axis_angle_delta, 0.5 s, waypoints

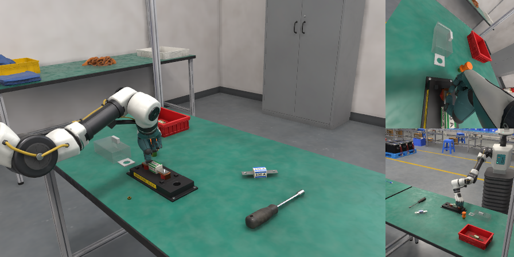R 603 -300 43, -3 -13 -99, 71 69 -12, 0, tips 17 36 106, 19 57 108, 7 44 71, -10 40 64, -21 39 58. Base. Camera -121 -950 513, 78 51 -35, 53 -84 -4

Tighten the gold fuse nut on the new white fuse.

position: -0.3 -0.2 0.0; rotation: -0.03 -0.13 -0.99 45.0; thumb: 0.1 0.7 -0.3; index: 0.1 -0.6 -0.3; middle: 0.0 0.0 -0.6; ring: 0.0 0.0 -0.6; little: 0.0 0.1 -0.5
base: 0.0 0.0 0.0
